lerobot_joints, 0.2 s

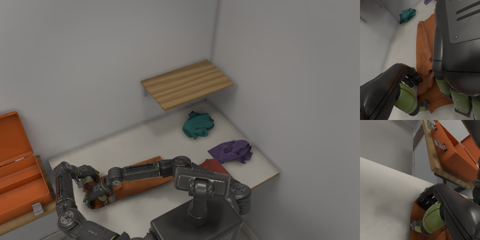R joints 73 -9 -86 60 69 -50 4, 487 223 17, 1 0 -100, 40 91 0, 45, tips 15 17 124, 21 77 125, 4 77 125, -13 77 122, -28 79 109. L joints 73 30 -74 45 109 -68 -70, 618 205 17, 1 -1 -100, -26 97 -1, 44, tips 15 -17 124, 21 -76 125, 4 -77 125, -13 -78 122, -28 -80 109. Torso joints 365. Base. Camera -413 395 1429, 59 -41 -70, -53 -85 5
{"right_j1.pos": 72.8, "right_j2.pos": -9.5, "right_j3.pos": -86.0, "right_j4.pos": 60.4, "right_j5.pos": 68.7, "right_j6.pos": -50.3, "right_j7.pos": 4.5, "right_grip.pos": 47, "right_thumb_x.pos": 14.7, "right_thumb_y.pos": 16.9, "right_thumb_z.pos": 124.4, "right_index_x.pos": 21.2, "right_index_y.pos": 76.6, "right_index_z.pos": 125.3, "right_middle_x.pos": 4.1, "right_middle_y.pos": 77.0, "right_middle_z.pos": 125.1, "right_ring_x.pos": -12.7, "right_ring_y.pos": 77.2, "right_ring_z.pos": 121.7, "right_little_x.pos": -27.5, "right_little_y.pos": 79.0, "right_little_z.pos": 109.4, "left_j1.pos": 73.0, "left_j2.pos": 29.7, "left_j3.pos": -73.9, "left_j4.pos": 44.6, "left_j5.pos": 109.3, "left_j6.pos": -68.3, "left_j7.pos": -69.9, "left_grip.pos": 46, "left_thumb_x.pos": 14.8, "left_thumb_y.pos": -17.3, "left_thumb_z.pos": 124.0, "left_index_x.pos": 20.8, "left_index_y.pos": -76.4, "left_index_z.pos": 124.9, "left_middle_x.pos": 4.4, "left_middle_y.pos": -76.9, "left_middle_z.pos": 125.3, "left_ring_x.pos": -12.5, "left_ring_y.pos": -77.6, "left_ring_z.pos": 121.7, "left_little_x.pos": -27.6, "left_little_y.pos": -79.6, "left_little_z.pos": 109.0, "t1.pos": 364.8, "forward.pos": 0.0, "left.pos": 0.0, "turn_left.pos": 0.0}

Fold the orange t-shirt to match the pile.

{"right_j1.pos": 72.3, "right_j2.pos": -9.4, "right_j3.pos": -86.1, "right_j4.pos": 60.1, "right_j5.pos": 68.6, "right_j6.pos": -49.9, "right_j7.pos": 4.2, "right_grip.pos": 44, "right_thumb_x.pos": 15.2, "right_thumb_y.pos": 21.9, "right_thumb_z.pos": 123.9, "right_index_x.pos": 21.2, "right_index_y.pos": 74.6, "right_index_z.pos": 125.3, "right_middle_x.pos": 4.1, "right_middle_y.pos": 76.0, "right_middle_z.pos": 125.1, "right_ring_x.pos": -12.7, "right_ring_y.pos": 72.2, "right_ring_z.pos": 121.7, "right_little_x.pos": -27.5, "right_little_y.pos": 74.1, "right_little_z.pos": 109.4, "left_j1.pos": 72.8, "left_j2.pos": 29.2, "left_j3.pos": -74.0, "left_j4.pos": 43.9, "left_j5.pos": 109.1, "left_j6.pos": -68.2, "left_j7.pos": -70.2, "left_grip.pos": 45, "left_thumb_x.pos": 15.3, "left_thumb_y.pos": -21.2, "left_thumb_z.pos": 123.5, "left_index_x.pos": 20.8, "left_index_y.pos": -75.3, "left_index_z.pos": 125.4, "left_middle_x.pos": 4.4, "left_middle_y.pos": -75.9, "left_middle_z.pos": 124.8, "left_ring_x.pos": -12.6, "left_ring_y.pos": -72.6, "left_ring_z.pos": 121.7, "left_little_x.pos": -27.6, "left_little_y.pos": -74.6, "left_little_z.pos": 109.0, "t1.pos": 364.6, "forward.pos": 0.1, "left.pos": 0.0, "turn_left.pos": 0.0}
